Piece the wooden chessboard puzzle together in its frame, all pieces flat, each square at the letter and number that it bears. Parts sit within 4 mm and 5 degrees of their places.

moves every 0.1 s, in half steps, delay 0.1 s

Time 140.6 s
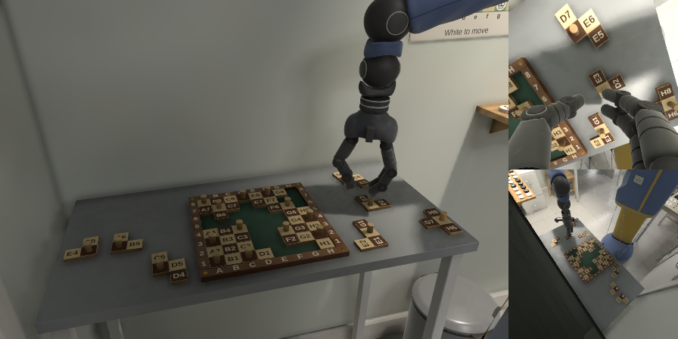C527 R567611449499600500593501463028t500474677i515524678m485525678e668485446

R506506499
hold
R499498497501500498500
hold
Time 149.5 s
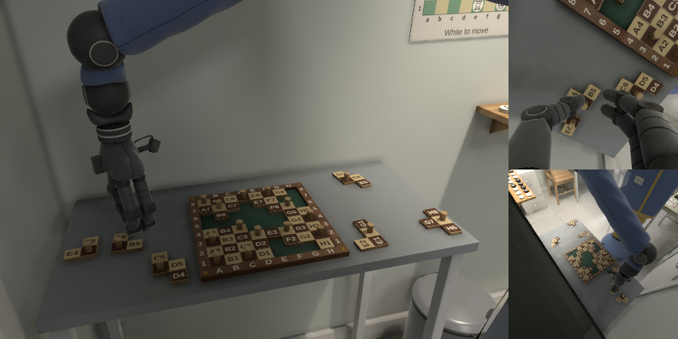C527 R433611415501600500571499430028t500474677i515525678m485524678e531478424

R478512497502488501500
R496508499502496501500
hold
hold
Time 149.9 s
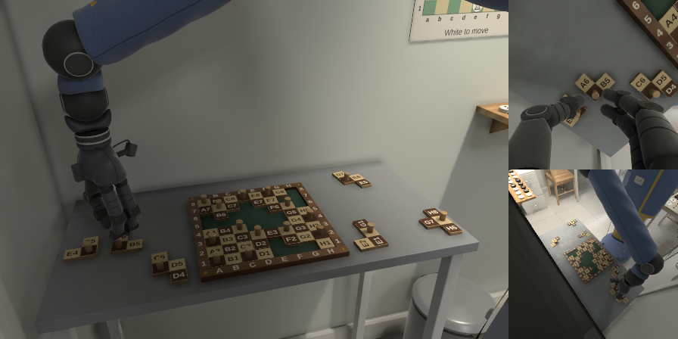C527 R428613415501600500578500437028t500474677i515525678m485524678e528480422

hold
R501506498t500505500i500495500m500494500
R500516500
R500524500t500505500i500495500m500494500
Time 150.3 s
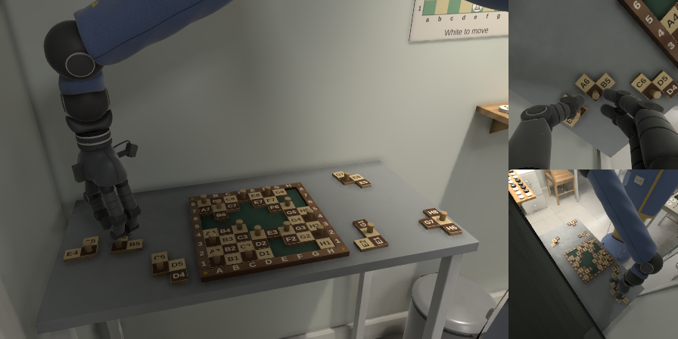C527 R429614415500600500578500437023t500476677i515523678m485522678e528481423

R499524497t500505500i500495500m500494500
R501520496t500505500i500495500m500494500
R501512496t500505500i500495500m500494500
R501506498t500505500i500495500m500494500
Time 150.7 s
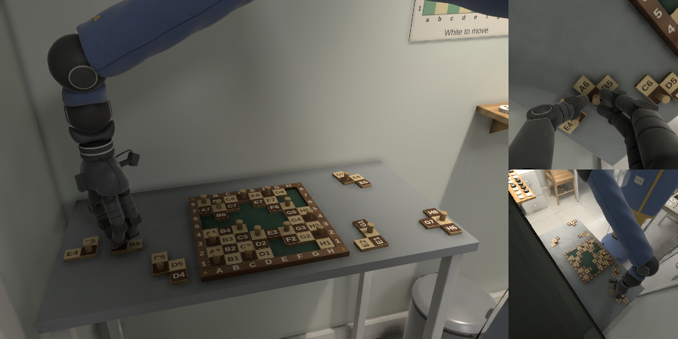C527 R428619415500600500577500437012t500482677i515517678m485516679e527484423

Rt500505500i500495500m500494500
R499498497t500505500i500495500m500494500
Rt500501499i500499499m500498499
Rt500502499i500498499m500498499
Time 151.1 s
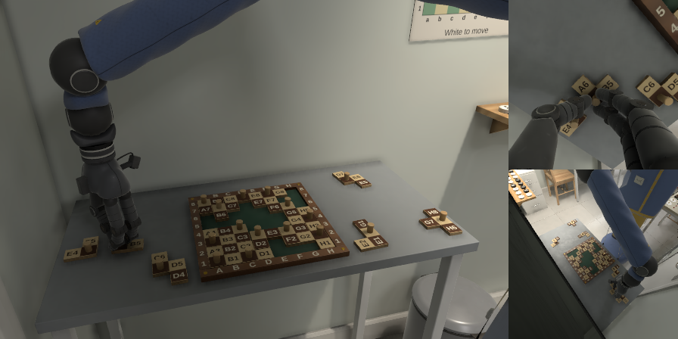C527 R429620415500600500577500437002t500487677i515513679m485509679e527484423

hold
Rt500503499i500497499m500498499
hold
R501496498
R501486498
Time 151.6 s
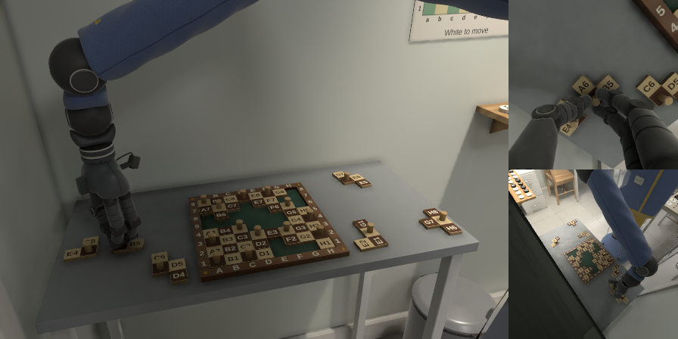C527 R429620415500600500577500437002t500487677i515513678m485509678e527484423

R501472498
R503456499
R512450501
R535454509
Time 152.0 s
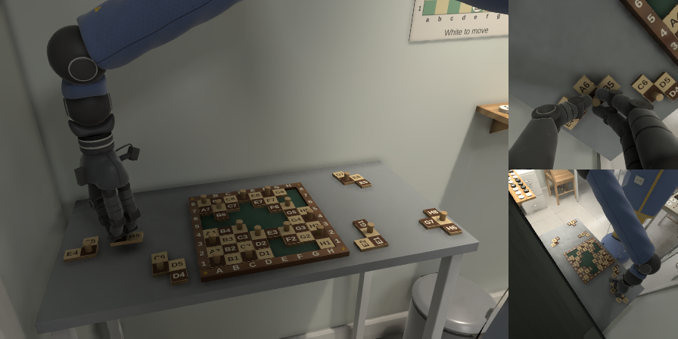C527 R430612416500600500577500437001t500487676i515512678m485509678e530479424

R561468518500498500500e554468530
R586482527e573474543
R604492533e585478549
R614498535498498499500
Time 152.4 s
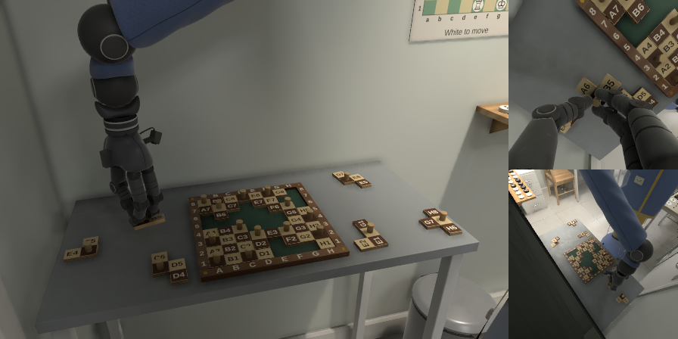C527 R446608421499600501578501437000t500488676i515512678m485508678e545473432

R613498534498496499500
R607500532
R596504530501498498500
R570514522e550504522
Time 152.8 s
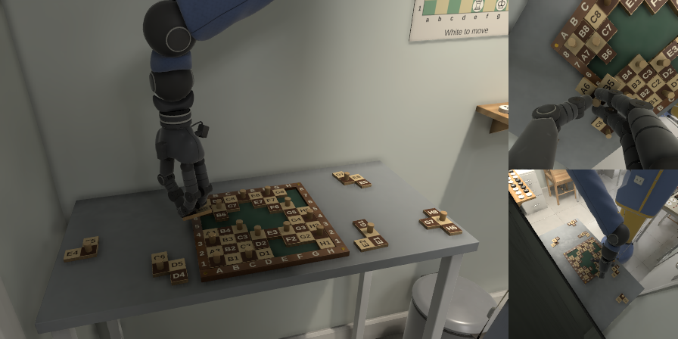C527 R469609429499600500579501439000t500488676i515512678m485508678e565470442

R541524511e524512514
R518528502e504518508
R506522499
R501512498
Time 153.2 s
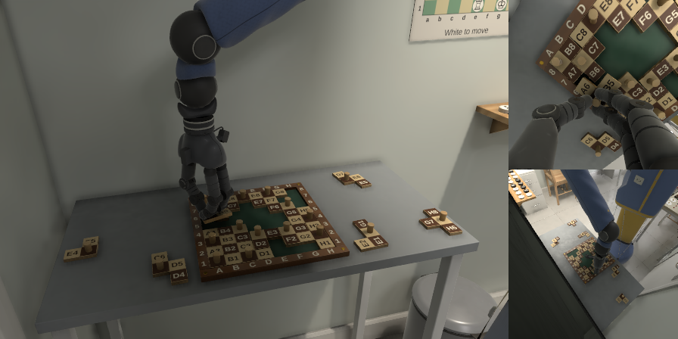C527 R474614431500600500579500439000t500488676i515512678m485508678e568471444

hold
hold
hold
hold
hold
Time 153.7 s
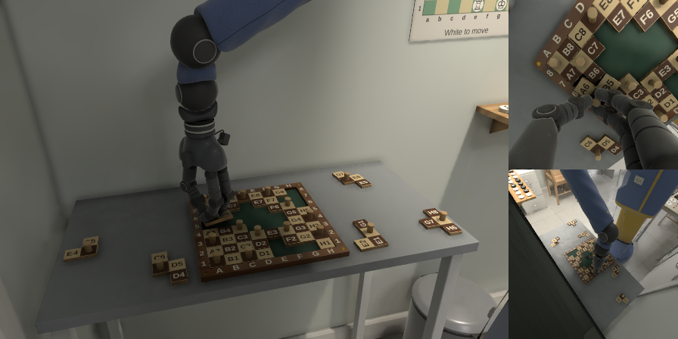C527 R474615431500600500579500439000t500488676i515511678m485508678e568473444

hold
R499498497502504504500
R499500497507510507500
R501500498510514510500
R498498499509514511500
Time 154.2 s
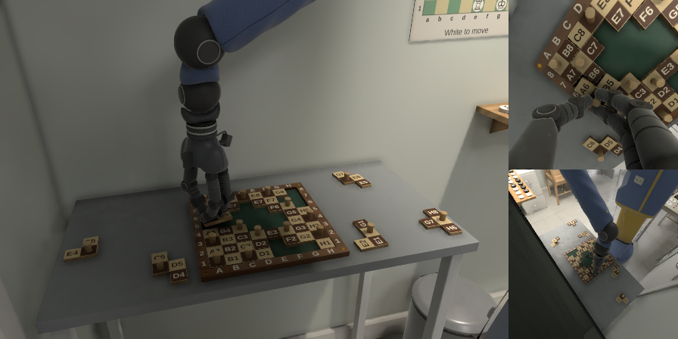C527 R474615431496600505575506435000t500488676i515511678m485508678e570473445

R498498499509512511500
R499500497510512510500
R499500497505508506500
R499500497
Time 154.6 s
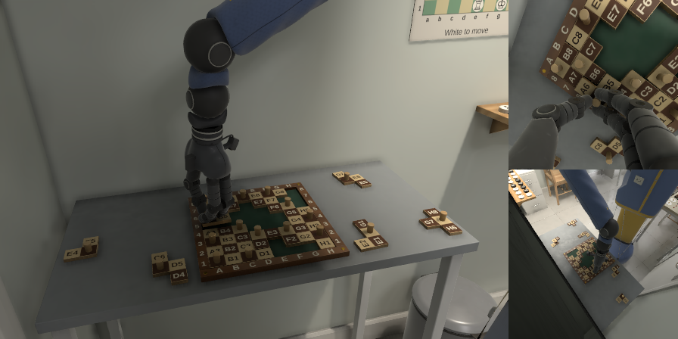C527 R474615431490599511570515430000t500488676i515511678m485508678e572474446

R500500500
R499502497
R499506497
R499508497
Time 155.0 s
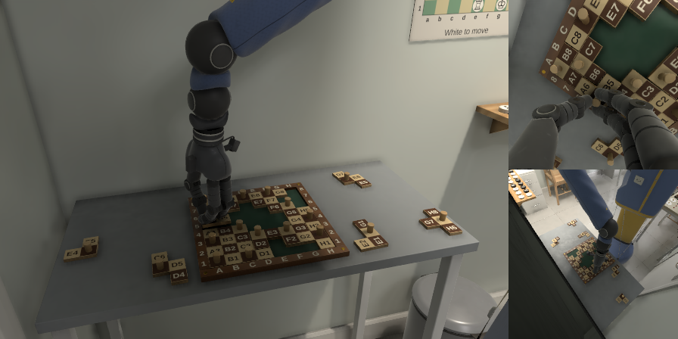C527 R474617431490599510569515429000t500488676i515511678m485508678e573475446

R499508497
R501506496
R501504496
R499502497
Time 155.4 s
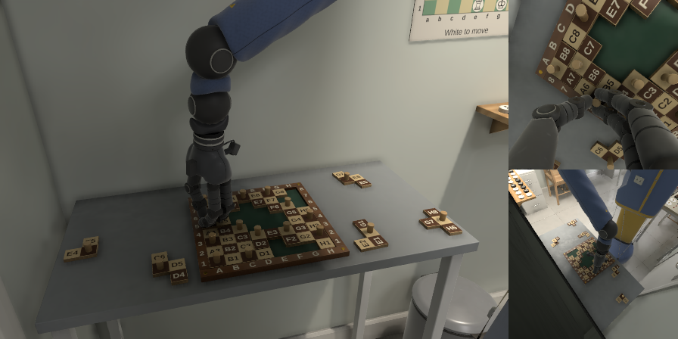C527 R474618431490599511569515429000t500488676i515511678m485508678e572476447

R499500497
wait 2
Ri500499500
Rt500498500i500502500m500503500
Rt500495500i500505500m500507500
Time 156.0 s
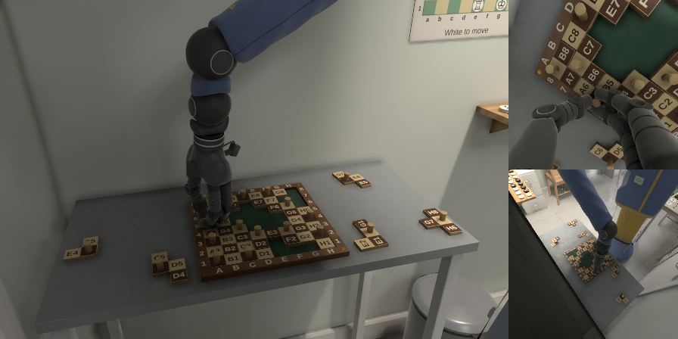C527 R474619431490599511569515429000t500487676i515512678m485509678e572476447

Rt500494500m500508500
Ri500505500m500508500
Ri500504501m500506501
hold
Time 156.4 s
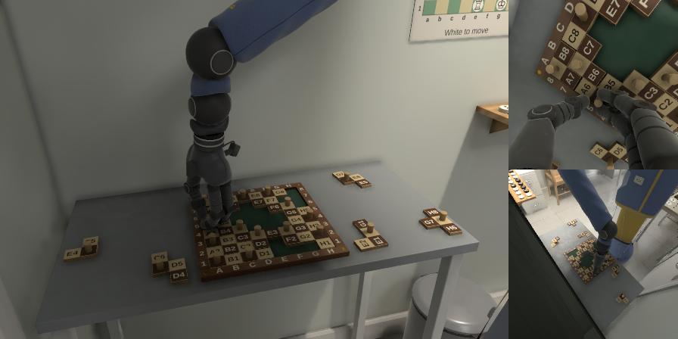C527 R474619431490599511569515429013t500482676i515517678m485517678e572476447

Rm500503500
Rm500503500
hold
Rm500499500
R499492497t500492501i500511501m500507501
R499482497i500512501m500508501
R498470496t500494500i500509500m500506500
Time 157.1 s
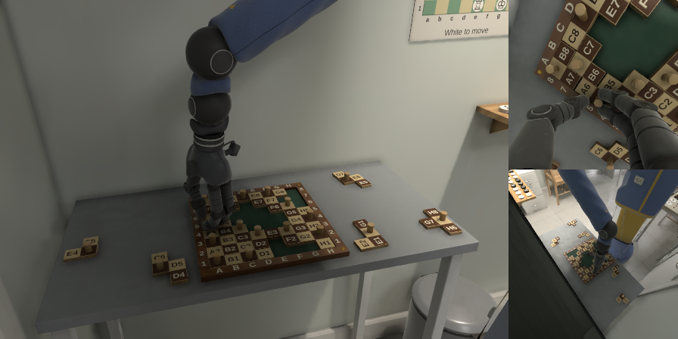C527 R474618431490599510569515429021t500478677i515522678m485521678e573475447

R496458492501494498500i500501500m500502500e501470491
R489460480499478497500i500498500m500499500
R479472464498454496500i500497500m500499500
R469486447496430495500
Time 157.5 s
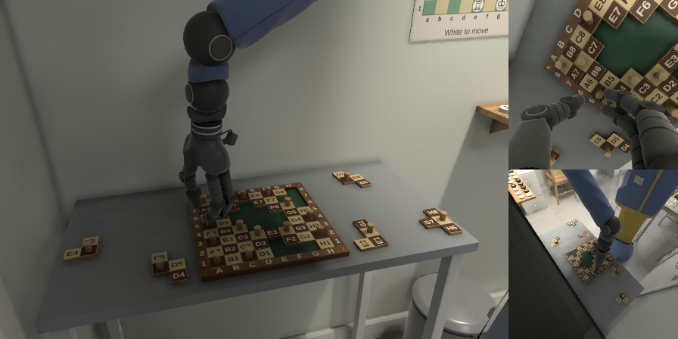C527 R473611428490599509577514437029t500474677i515526679m485525678e572470444

R459492436497414493500e448480474
R456496426498406492500e431476462
R456498423500404490500e421476456
R456498423501404491500e419476449
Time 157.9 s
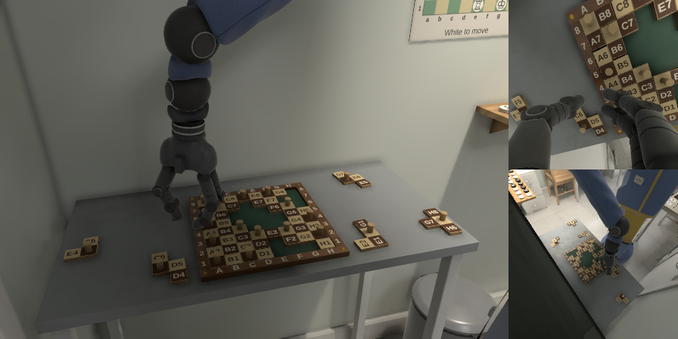C527 R465610415492600501600508494028t500474677i515525678m485525678e558464436

R455496425503404492500e416472442
R461502430503412492500e419478442
R468506441502426494500e428484446
R477510460502448497500e447494461
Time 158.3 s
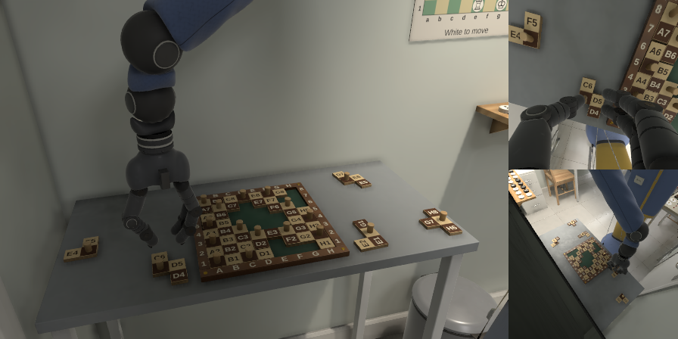C527 R457610400499600500583501556028t500474677i515525678m485525678e542458424

R487512477501470498500e469506481
R496508492
R499504497500498500500
R499500497
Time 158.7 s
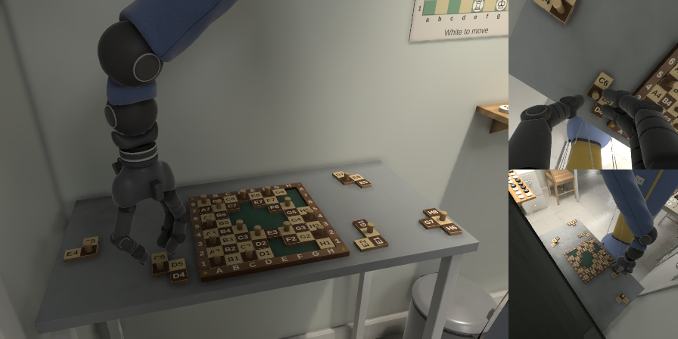C527 R454613397500600500570500571028t500474677i515525678m485525678e538458421

hold
hold
hold
R501506498t500504500i500495500m500495500
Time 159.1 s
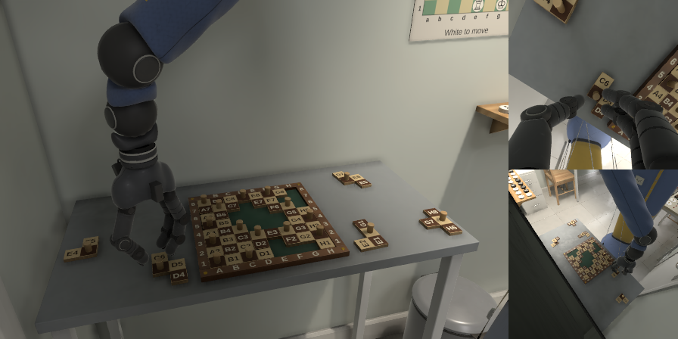C527 R454613396500600500570500571028t500474677i515525678m485525678e538459421

R501514498t500505500i500494500m500494500
R501522498t500505500i500494500
R498524499t500505500i500494500m500494500
R498520499t500505500i500494500m500494500
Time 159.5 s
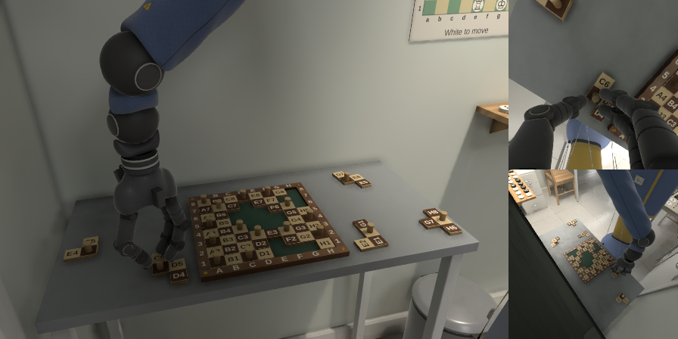C527 R454617396500600500570500571016t500480676i515518679m485519678e536462422

R499514497t500505500i500494500m500494500
Rt500505500i500494499m500494499
Rt500505500i500494499m500494499
Rt500505500i500494500m500495500
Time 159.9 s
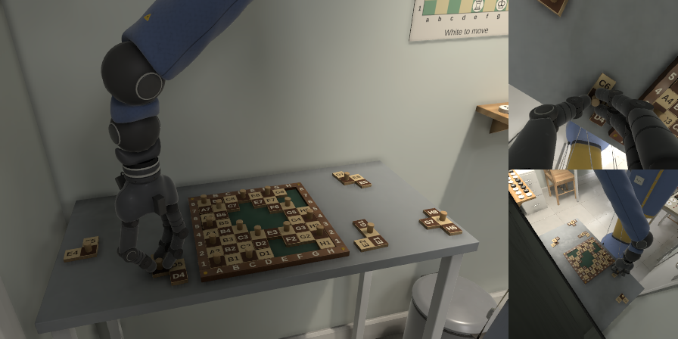C527 R454619396500600500570500571004t500485677i515511678m485512678e536463422

Rt500501500i500499500m500499500
Rt500502499i500499499m500499499
hold
Rt500504499i500497499m500497499
hold
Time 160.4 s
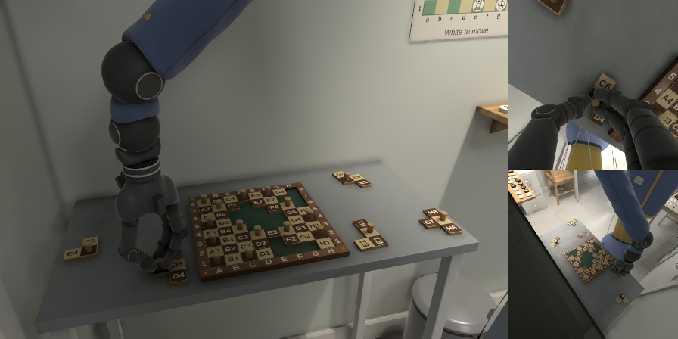C527 R454619396500600500570500571002t500487677i515510678m485511678e536463422

R499496497
R499486497
R501474498
R502456501
R508448506
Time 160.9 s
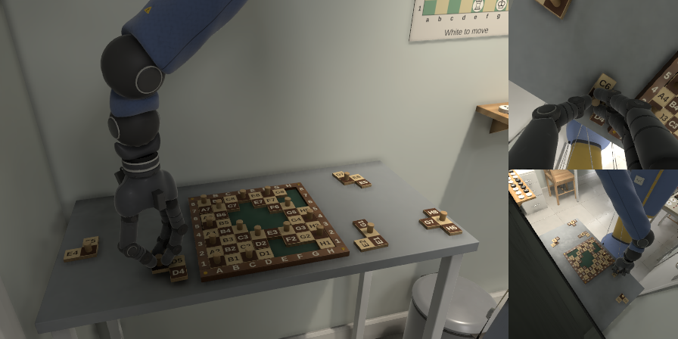C527 R454615397500600500570500571001t500487677i515510678m485511678e538460422

R526452523
R547466545e551472521
R569482569500502500500e569480533
R584494582e581488541
